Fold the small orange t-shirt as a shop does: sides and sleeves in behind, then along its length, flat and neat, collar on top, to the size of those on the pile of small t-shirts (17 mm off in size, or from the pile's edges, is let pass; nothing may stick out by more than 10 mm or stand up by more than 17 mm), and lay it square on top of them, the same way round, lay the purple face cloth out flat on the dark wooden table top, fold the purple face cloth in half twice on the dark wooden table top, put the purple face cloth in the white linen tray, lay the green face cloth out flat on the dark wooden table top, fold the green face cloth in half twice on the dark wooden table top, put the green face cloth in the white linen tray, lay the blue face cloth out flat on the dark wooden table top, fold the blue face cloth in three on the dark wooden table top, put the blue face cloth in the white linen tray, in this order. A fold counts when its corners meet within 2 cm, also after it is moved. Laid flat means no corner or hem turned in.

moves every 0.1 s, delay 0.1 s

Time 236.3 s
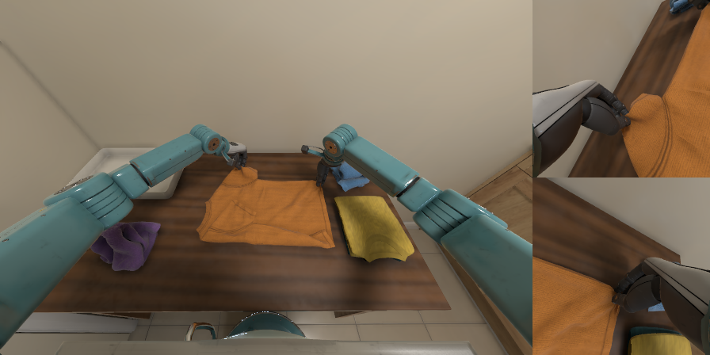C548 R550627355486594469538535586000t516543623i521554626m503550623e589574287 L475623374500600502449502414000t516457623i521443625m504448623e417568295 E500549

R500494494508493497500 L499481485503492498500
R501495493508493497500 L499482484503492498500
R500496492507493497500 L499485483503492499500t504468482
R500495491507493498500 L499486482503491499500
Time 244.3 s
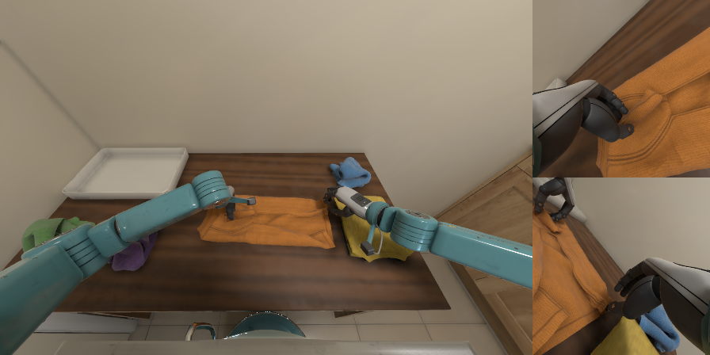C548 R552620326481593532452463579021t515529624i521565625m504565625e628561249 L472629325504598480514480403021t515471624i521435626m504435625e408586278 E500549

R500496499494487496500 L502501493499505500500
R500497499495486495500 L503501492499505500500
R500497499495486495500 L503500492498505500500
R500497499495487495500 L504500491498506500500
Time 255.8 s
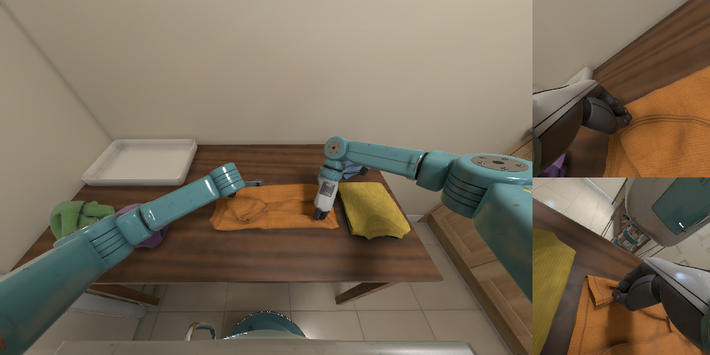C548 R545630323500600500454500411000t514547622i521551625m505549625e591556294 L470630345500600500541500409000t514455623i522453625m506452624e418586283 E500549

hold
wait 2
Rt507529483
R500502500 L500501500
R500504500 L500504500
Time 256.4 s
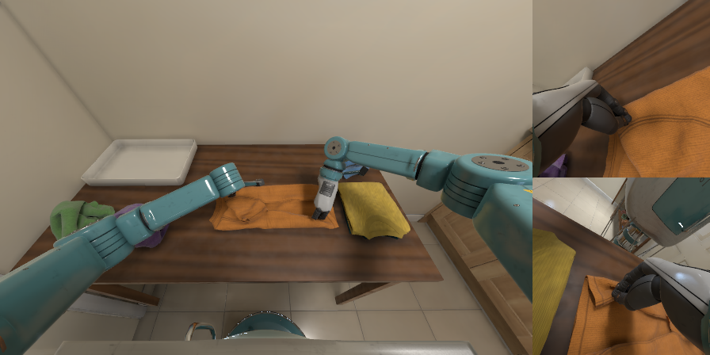C548 R545630323500600500454500411000t513548622i521550625m504548625e591557294 L470630345500600500541500409000t513454622i521454624m504452624e418586283 E500549

R500506500t506530482 L500507500
R500507500 L500507500
R499506500i497477488 L500506500
R499504500 L500504500
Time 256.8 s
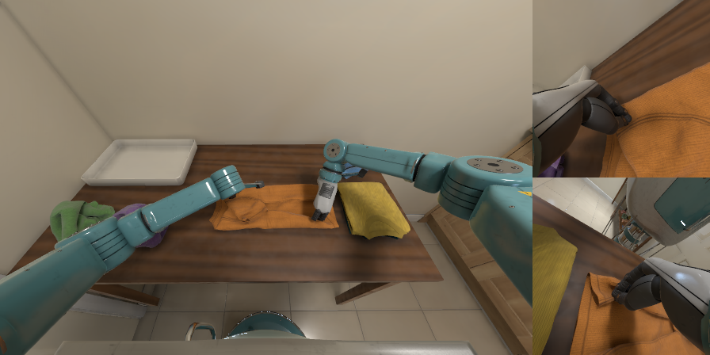C548 R545632323500600500454500411000t513548622i521550625m504548625e590558294 L470632345501600500541500409000t513454622i521454624m504452624e418587282 E500549

R500502500
L500502500
R500502500
L500502500m501511494
R500501500
hold
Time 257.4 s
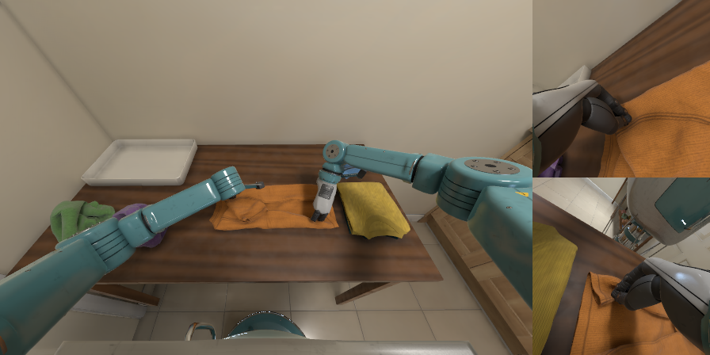C548 R545633323500600500454500411000t513548622i522549625m504548625e590558294 L470633345501600500541500409000t512454622i521455624m503452624e418587282 E500549

hold
Li497522487
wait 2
R500501499500501500500 L500502500
R498501497500502500500 L499502502500502500500t508470483
R496501494500504500500 L499502503500503501500
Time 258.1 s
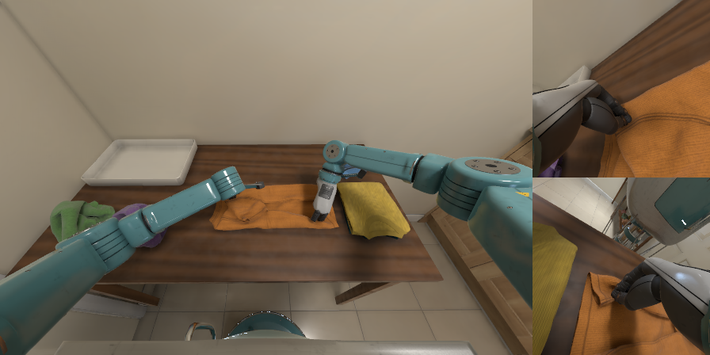C548 R545633323500600500453500412000t513548622i522549625m504548625e591558294 L470633346501600500541500409000t512454622i521455624m503453624e418587282 E500549

R495501493500504500500 L499501504500504500500
R496502493500505500500 L499501505500505500500
R495502492500505500500 L499502506500505500500
R494501491500505500500 L499502506500505500500
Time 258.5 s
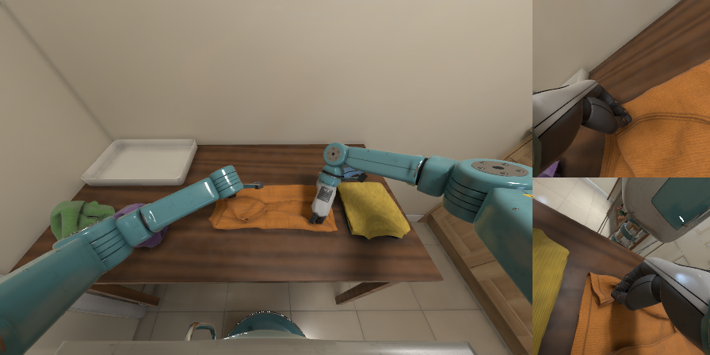C548 R543633320501600500448501415000t513548622i522549624m504548625e593558293 L470633347500600500535500406000t512453622i521455624m503453624e417586283 E500549

R493501490500506501500 L499501506500506500500
R492502489499507501500 L499502507500507500500
R491502488499508500500 L499502507500508500500
R491502487500509500500 L499502508500509500500
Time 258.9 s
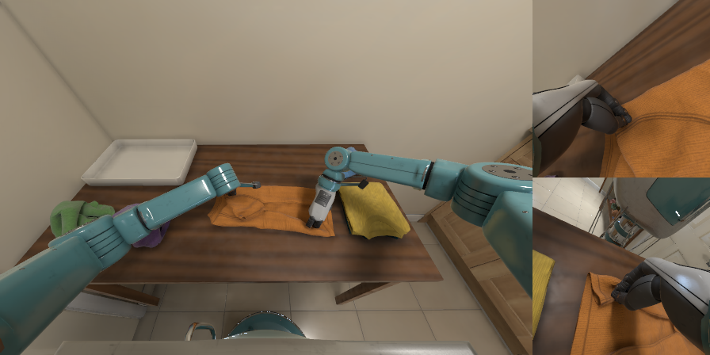C548 R540633316500600500440500420000t513548622i522548624m504548625e597559291 L470633350500600500526500404000t512453622i521455624m503453624e415585283 E500549

R489502486500509500500 L500502509500509500500
R487502485500510500500 L500502509500510500500
R486502484499511500500 L501502509500511500500
R484502483499512501500 L501502510500512500500
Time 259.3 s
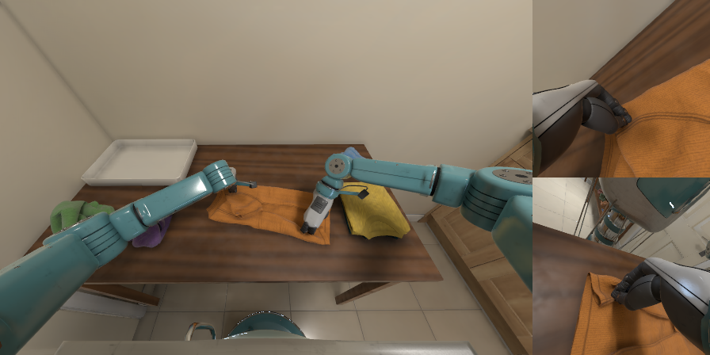C548 R535633310501600501430501429000t513548622i522548624m504548625e600559288 L470633353500600500513500401000t512453622i521455624m503453624e414583284 E500549

R483502483500512501500 L502502510500512500500
R485502485500510500500 L502502509500510500500
R491502491500506500500 L501502505500506500500
L500502502
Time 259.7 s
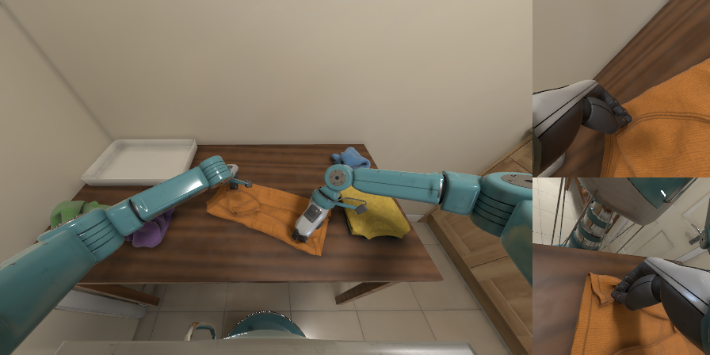C548 R529633304500600500420500440000t513548622i522548624m504548625e602560287 L471633357500600500498500400000t512453622i521455624m503453624e413582285 E500549

hold
hold
hold
R497502497499503500500 L501502502500502500500
R490502490499508500500 L504502506500508500500
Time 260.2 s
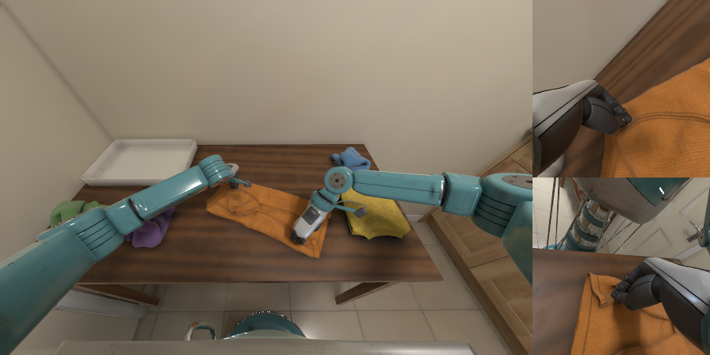C548 R528633304500600500419500441000t513548622i522548624m504548625e602560287 L471633357500600500497500400000t512453622i521455624m503453624e413581285 E500549

R484502485500512500500 L508502509500513500500
R481502482500514500500 L512502509500515500500
R482502482500515500500 L515502509500515500500
R482501483500516500500 L516502508500515500500
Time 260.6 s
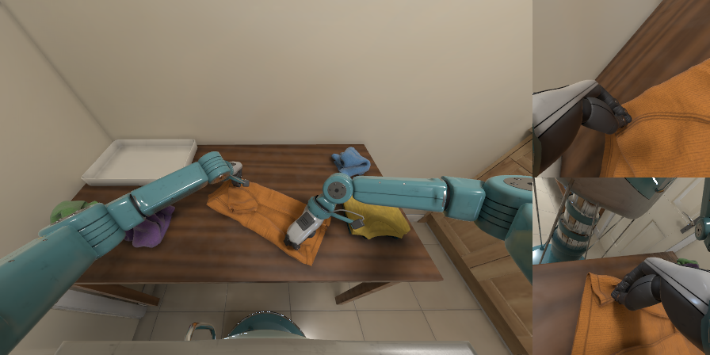C548 R522633298500600500411500455000t513548622i522548624m504548625e603561286 L475633360500600500480500402000t512453622i521455624m503453624e415579288 E500549

R481502484500516500500 L517502508500516500500
R479502485500516501500 L517502507500516499500
R479501486499516501500 L518502506500516499500
R479502487499516500500 L519502504500516500500
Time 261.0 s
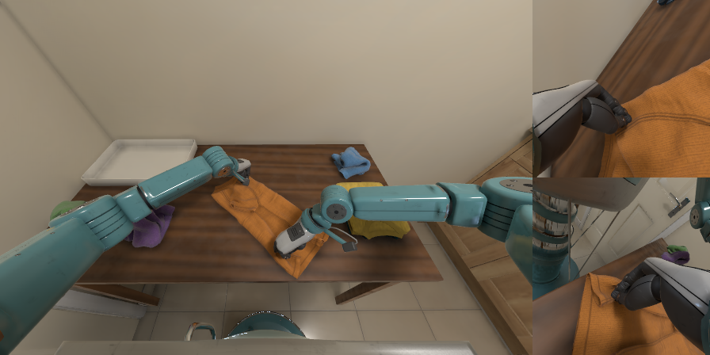C548 R515633293500600501403501474000t513548622i522548624m504548625e603561286 L480633363500600500461500408000t512453622i521455624m503453624e418578290 E500549

R479502489500515500500 L519502503500515500500
R480501490500515500500 L518501502500515500500
R480501491500514500500 L518502501500515500500
R480502493500514501500m502488493 L518502501500514500500
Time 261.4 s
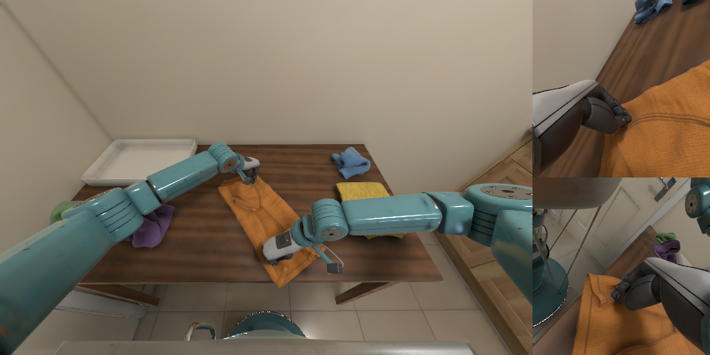C548 R505633288501600500400501498000t513548622i522548624m504548625e598568286 L489633364500600500440500420000t512453622i521455624m503453624e425575294 E500549

R481502495500513501500 L517502500500513500500
R483501496500512500500m502488493 L516502499500512500500
R484501497500512500500 L515502498499512500500
R484501497500511500500 L514502498499511500500
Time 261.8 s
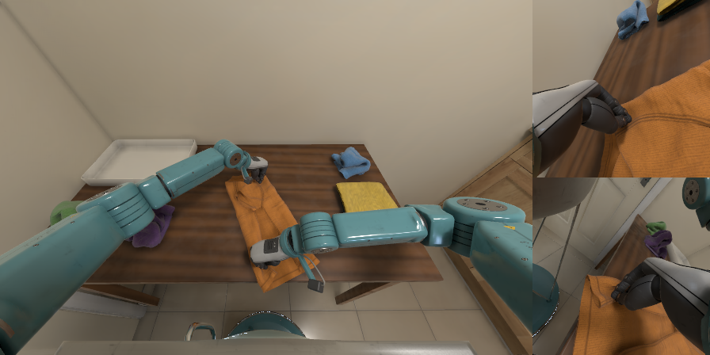C548 R498633286500600500401500516000t513549621i521547624m503548625e593576284 L496633364500600500427500432000t512453622i521455624m503453624e431574296 E500549

R486501498500510500500t507529483 L513502497500510499500
R487502499500509500500 L512502497500509499500
R488502499500508500500 L510502497500508500500
R489502500500508500500 L510502497500508500500
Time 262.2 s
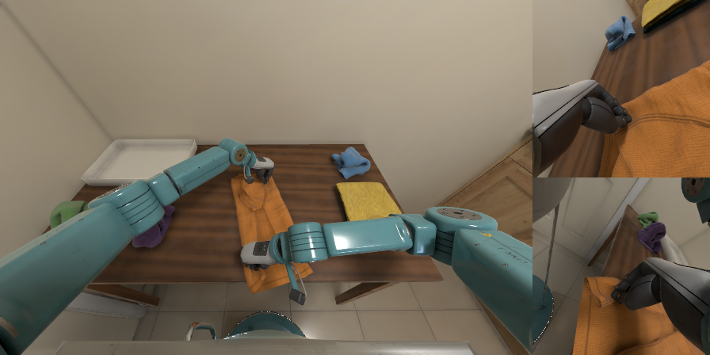C548 R492633285500600500404500529000t513549622i521547624m504548625e588581283 L501633363500600500418500443000t512453622i521455624m503453624e436573296 E500549

R491501500500507500500 L509502497500507500500
R492502500500506500500 L508502497500506500500
R492502500500505500500 L508502497500505500500
R493501500500505500500 L507502497499505500500
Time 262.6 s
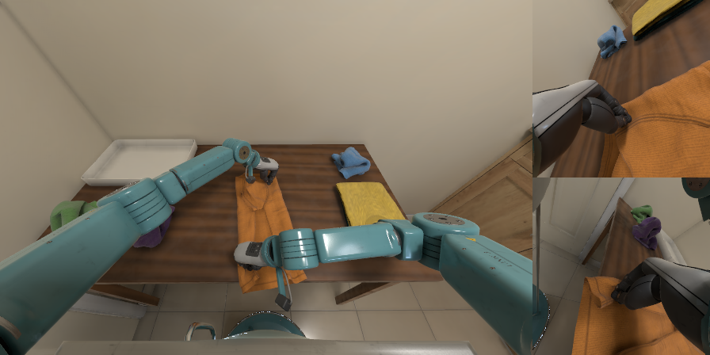C548 R488633285500600500407500538000t513549622i521547624m504548625e583585282 L504633362500600500413500451000t512453622i521455624m503453624e439573297 E500549

R494502501500505500500 L506502498499505500500
R494502501500505500500 L505502498500505500500
R496502501 L504502498
R498502500500502500500
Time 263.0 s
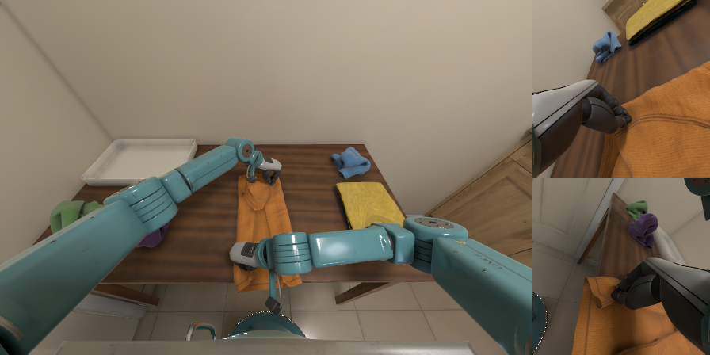C548 R486633286500600500410500544000t513549622i521547624m504548625e581587282 L506633361500600500410500456000t512453622i521455624m503453624e441572297 E500549

hold
hold
hold
L501502499499501500500
R499502499 L502502497499502500500
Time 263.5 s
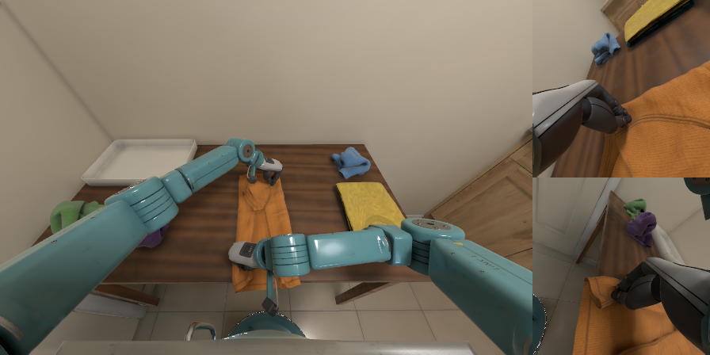C548 R486633286500600500411500545000t513549622i521547624m504548625e581587281 L507633361500600500410500457000t512453622i521455624m503453624e442572297 E500549

R497502498499500500500 L504502495500503500500
R497502497498500500500 L505502494500503500500
R497502497497500500500 L505502494500503500500
R497502497 L506502494500503500500
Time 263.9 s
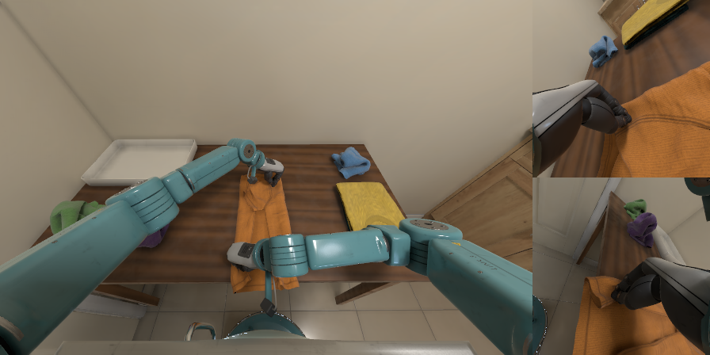C548 R485633285499600498411500545000t513549622i521547624m504548625e580587281 L508633359500600500408500460000t512453622i521455624m503453624e442572297 E500549

R497502497498500499500 L505502494500503500500
R498502497 L504502495499503500500
hold
R500502499499499500500
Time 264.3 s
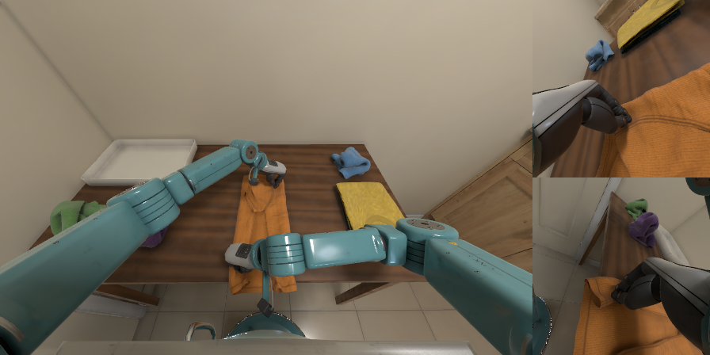C548 R484633284500600496411502545000t513549622i521547624m504548625e578587282 L510633357500600500407500464000t512453622i521455624m503453624e443573296 E500549

hold
hold
hold
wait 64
R500496501496500500500 L499497500
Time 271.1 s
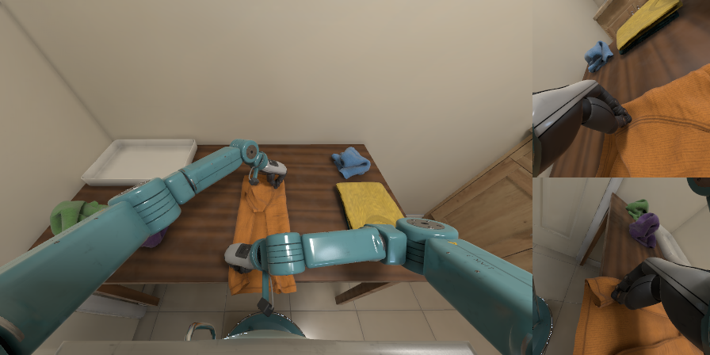C548 R483633284500600496410502544000t513549622i521547624m504548625e578587282 L510633357500600500407500464000t512453622i521455624m503453624e443573296 E500549

R501490502492501500500 L499490500500499500500
R501484504491502500500 L499483500500498500500
R502480506491503500500 L499479499500496500500t507471484
R505479512497507499500t505518490i498488493m501495496 L494479498500492500500t506481490i498512493m502505496
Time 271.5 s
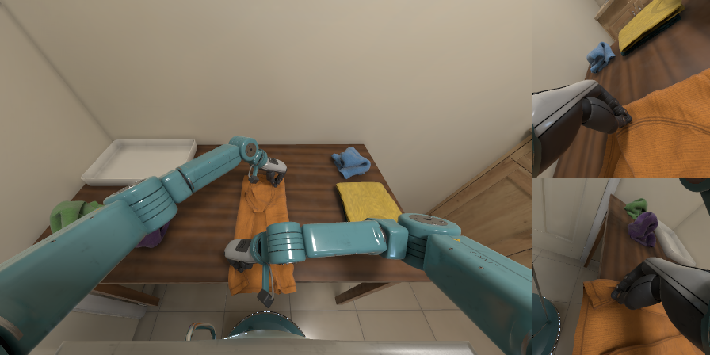C548 R484628284500599485411506546000t513549622i521547624m504548625e579584284 L510628357500600500407500462000t512453622i521455624m502452624e439571297 E500549

R510480520503510499500t503497499i500504499m500507499 L490481496500488499500t504502499i500495500m501494500
R516482528506512499500t502481503i501516502m500513501 L484483493500485499500t503517502i501484502m501484502
R521483534507512499500t502480503i501514501m500511500 L481484491500485500500t503518503
R523485537508512498500m501510501 L479485490500485500500t502515503i501487501m501490501
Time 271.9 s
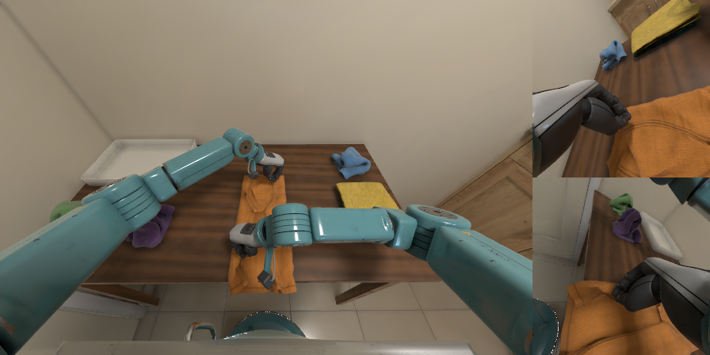C548 R489620294499599489419505558002t514541622i522558625m504558625e583580286 L505620355501600500416501446003t514461622i522445625m503442625e428571296 E500549

R523486537508512499500i499504500 L478486490500486500500i499493500
R521487534507512501500e516489500 L479487490501486498500
R519488529507512503500t500497500i499502500m500502500 L481488491502486496500m500499500
R518489525507513506500t500492500i499507500m500507500 L482489491504486493500t500506500i500494500m500494500
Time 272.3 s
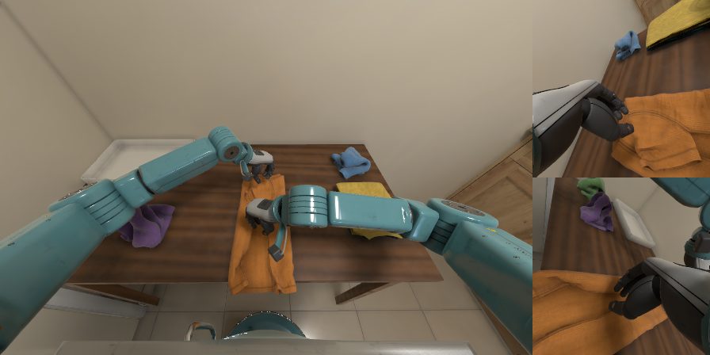C548 R498614309498600500430499572020t515530624i522564625m504565625e590576286 L496614351502600502429503430021t515471624i521435625m504436626e416572293 E500549

R518489523507513509500t500487500i500512500m500512500 L482489491505487491500t500512500i500489500m500488500e471507483
R518490522507513510500i500511500m500511500 L483490490506487490500t500512500i500488500m500488500
R518490522507513510500 L484490491507487489500
R518491521507513510500 L484491490507487489500i500497500
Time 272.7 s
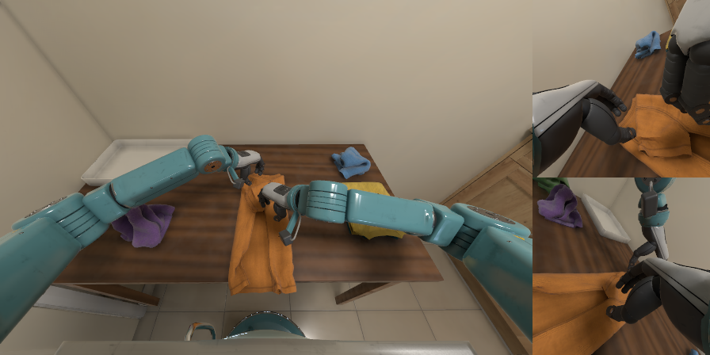C548 R504610318488599510444485581041t515519624i521575625m504575625e596577281 L490610348512599510442515420040t515481624i521426625m504425626e407575287 E500549

R517491520508513510500 L484492490507487490500
R516492519507513510500 L484492490507487490500
R516492519507514511500 L484493490507487490500
R516493518507514511500 L485494490507487490500
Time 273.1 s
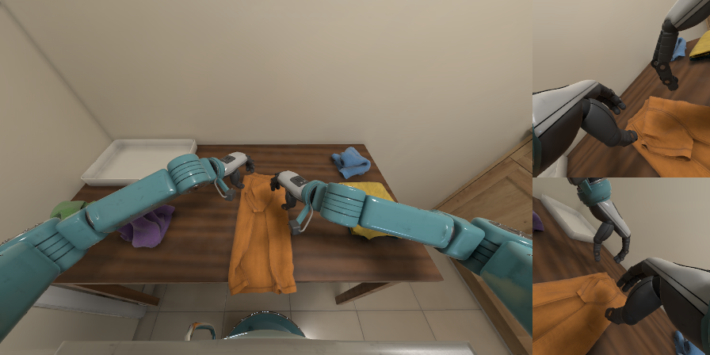C548 R512605328475594525466468588046t515516624i521578625m504578625e603580273 L483605344526593525465533412047t515484624i521422625m504422626e398582274 E500549

R515494517507513510500e506508486 L485494490507487490500
R515495516507513510500e504508487 L485495490507487490500
R515496515507513510500e502510487 L486496490506487490500
R512498511506511508500e500510488 L489497491505489492500
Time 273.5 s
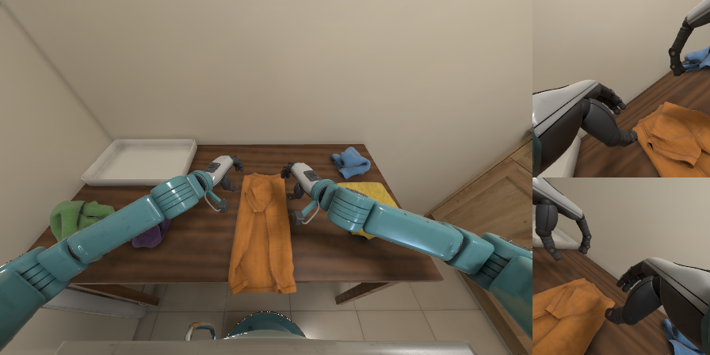C548 R518602335468586539489455589046t515516624i521578625m504578625e605584267 L477603341533586539487545412047t515484624i521422625m504422626e395589263 E500549

R508498507505508505500 L492498494504492494500
R504499504503504503500 L496499497503496497500
hold
hold
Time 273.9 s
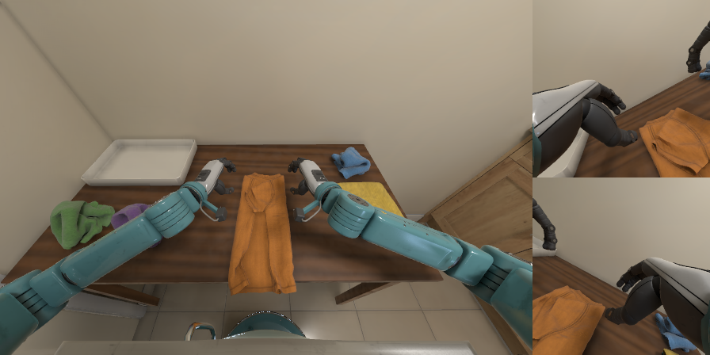C548 R521602338466581547501450587046t515516624i521578625m504578625e604586265 L474602339535581547500550414047t515484624i521422625m504422626e395592258 E500549

hold
hold
B497500500
B489500500
B476500500
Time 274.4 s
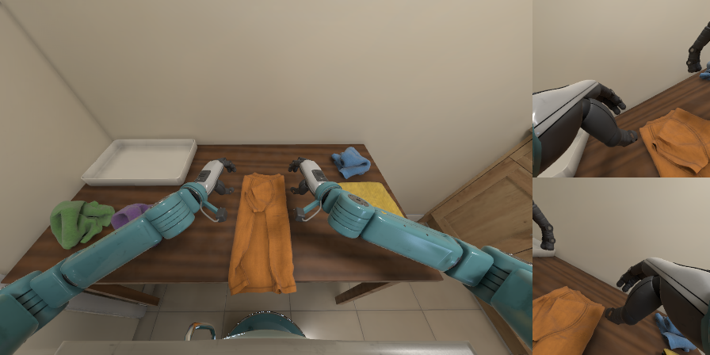C548 R521602338466581547501450587046t515516624i521578625m504578625e604586263 L474602338535581547499550413047t515484624i521422625m504422626e395592256 E500549

B463501500
B453501500
B445501500
B439501500
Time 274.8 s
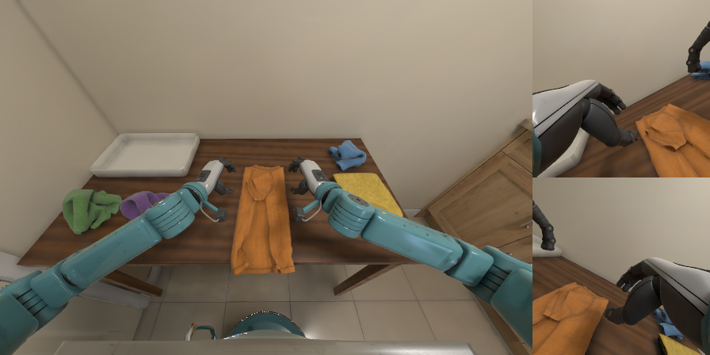C548 R521602338466581547501450587046t515516624i521578625m504578625e604586261 L474602339535581547499550414047t515484624i521422625m504422626e395592255 E500549

B436501500
B437501500
B440501501
B446501501
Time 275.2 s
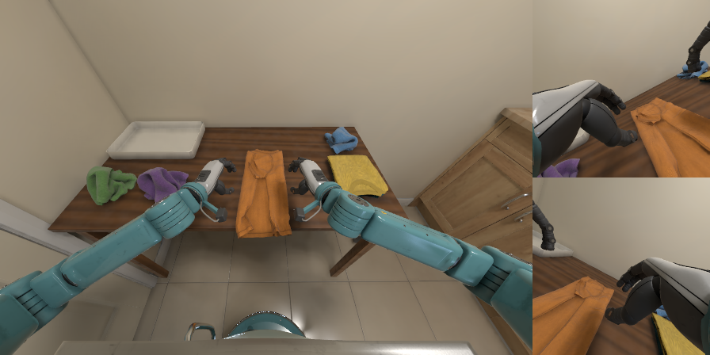C548 R521602338466581547501450586046t515516624i521578625m504578625e604586262 L474602339535581547499550414047t515484624i521422625m504422626e395592255 E500549

B453501500
B463501500
R500501501 B475500500
B488500500
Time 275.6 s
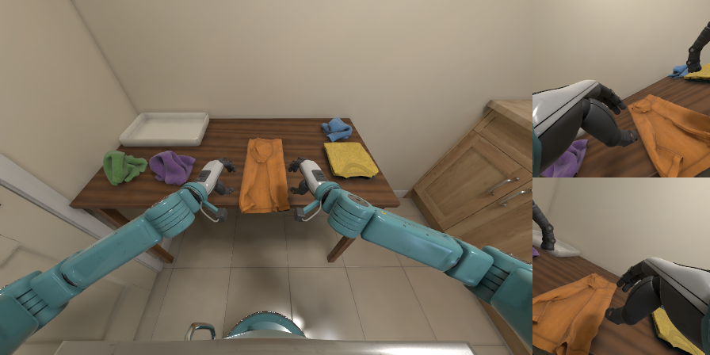C548 R521601338466581548501450586046t515516624i521578625m504578625e604586264 L474602339535581547499551414047t515484624i521422625m504422626e395592258 E500549

hold
hold
hold
hold
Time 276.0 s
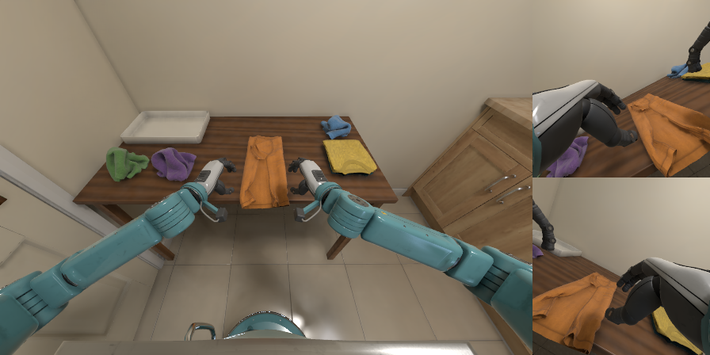C548 R521602338466581547501450587046t515516624i521578625m504578625e604586265 L474602339535581547499550414047t515484624i521422625m504422626e395592258 E500549

hold
hold
R499506496503500500500 L502506496503500500500
R498513491507500500500 L505512491507500500500
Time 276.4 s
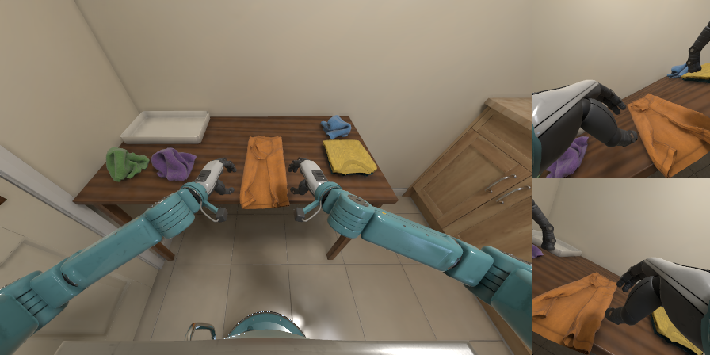C548 R521602338466581547501450587046t515516624i521578625m504578625e604586265 L474602339535581547499550414047t515484624i521422625m504422626e395592258 E500549

R497521485512500500500 L508521486512500500500
R497526483515500500500 L509526484515500500500
R496531483516500500500e493521467 L510530484516500500500
R496532486517500500500e489519471 L509531486517499500500e525522458
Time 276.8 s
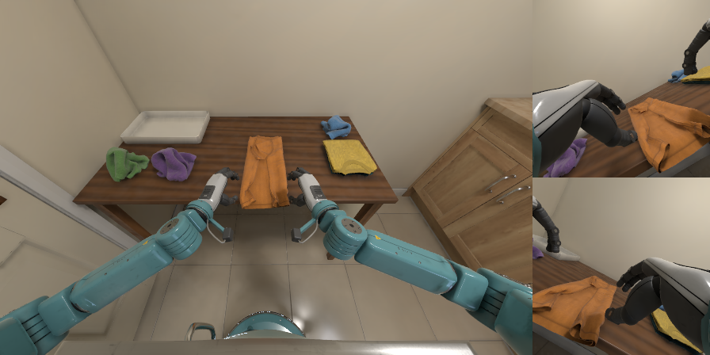C548 R520611333466572561501435576046t515516624i521578625m504578625e602595252 L477610333535571561499565424047t515484624i521422625m504422626e401601242 E500549

R496532491517500500500e486518477 L509533490516499500500e529520462
R496533495515500500500e483516484 L509536493515500501500e526514476
R495535497514500500500e481514492 L509539495514500501500e517508496
R495535499512500500500 L509538498512500501500e510504513
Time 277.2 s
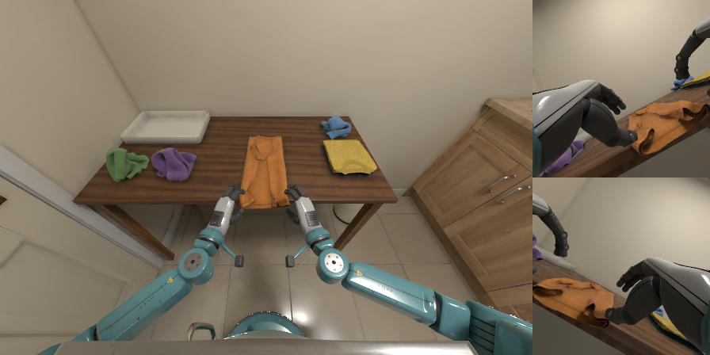C548 R519622330467558574501422562046t515516624i521578625m504578625e598600245 L480622330535558574500578438047t515484624i521422625m504422626e409607232 E500549

R497527506509500500500 L506527505510501500500e508502519
R499517513506500500500 L503517512506501500500
R500509519 L501509518
R500504521 L499504521
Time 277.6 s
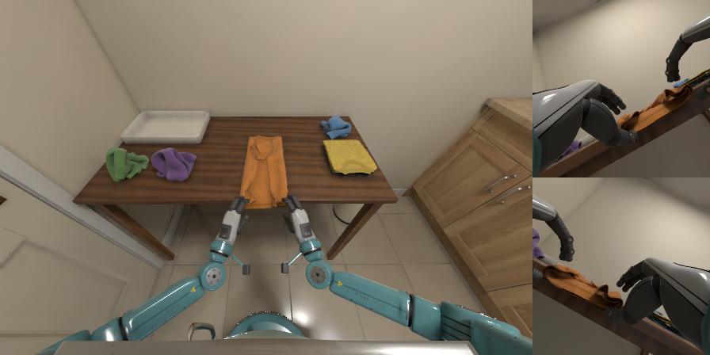C548 R517633332467547581501414551046t515516624i521578625m504578625e591604247 L483634332535548581499586449047t515484624i521422625m504422626e413608238 E500549

R500501515 L499501514500500500500
L500500505
hold
R500499500
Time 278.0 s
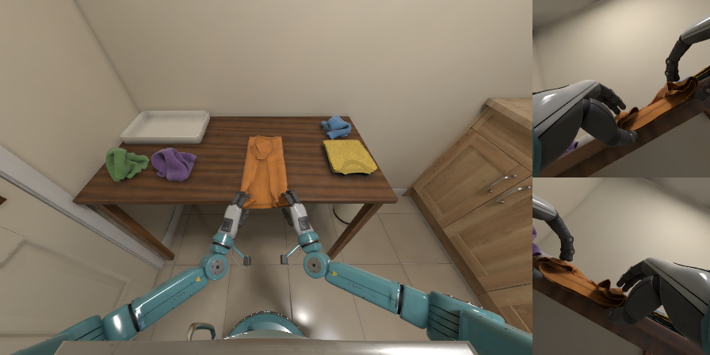C548 R517635338467547582501413550046t515516624i521578625m504578625e588603250 L483635338535547581499587450047t515484624i521422625m504422626e415608243 E500549

hold
hold
Rt500503500i500497500m500497500 Lt500497500i500503500m500503500
Rt500505500m500499500 Lt500493499i500504499m500503499
R499500500t501515498i500491499m500495499 Lt500498500i500502500
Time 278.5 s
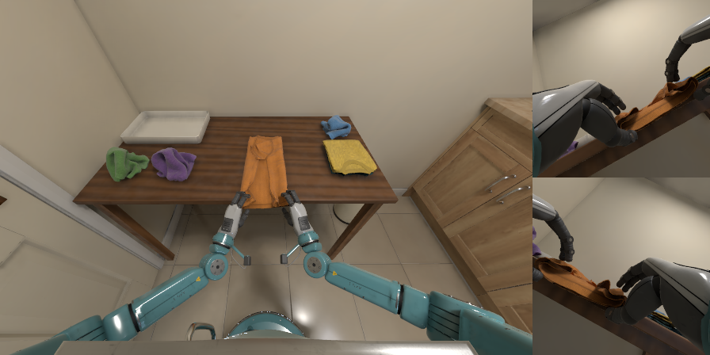C548 R517634338467547582501414550044t515518624i521576625m504576625e588603250 L483635338535547581499586450044t515482624i521424625m504424626e415608242 E500549

Rt500503500i500497500m500499500 Lm500501500
Rt501510498i500492498m500495499 Lt500499500i500502500m500502500
Rt499496501i500501500m500501500 Lt500496500m500501500
Rt500506500i500495500m500498500 Lt501484497i500510498m500505499
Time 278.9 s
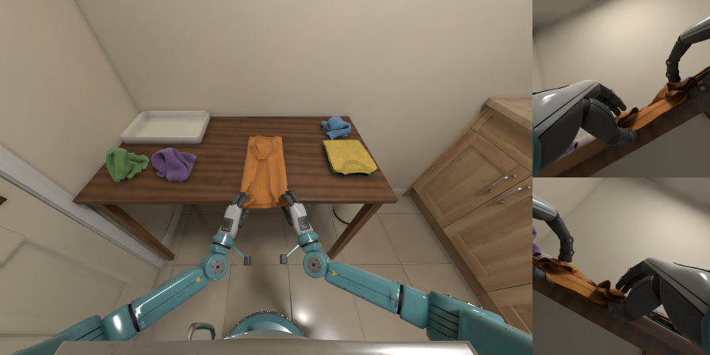C548 R517634338467547582501414550028t516528623i521569624m504573624e588604250 L483635337535547581499586450039t515480624i521426625m504426625e415608242 E500549

Rt499494501i500503501m500499501 Lt500497500i500502500m500501500
R499500500t500498501i500500501 Lt501489498i500508499m500505499
Rt500501500i500499500 Lt500504501i500498501m500501500
Rt501515497i499490498m500497499 Lt500498500i500501500m500501500
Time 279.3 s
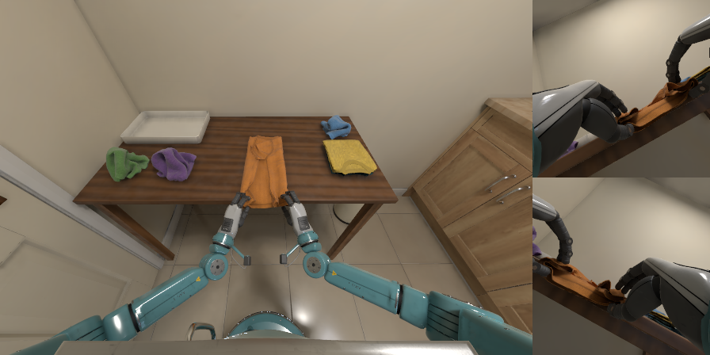C548 R517634338467547582501414550030t515525624i521569625m504572625e588604250 L483635337535547581499586450022t516469623i521434624m504430624e415608242 E500549

Rt502525492i499484495m500493497 Lt499506502i500497501m500501501
Rt500498501i500500501m500498500 Lt500501501i500501501
R499500500t499490503m500502501 Lt500502501i500500501
Rt500499501i500500501m500499500 Lt501491498i500505499m500502499
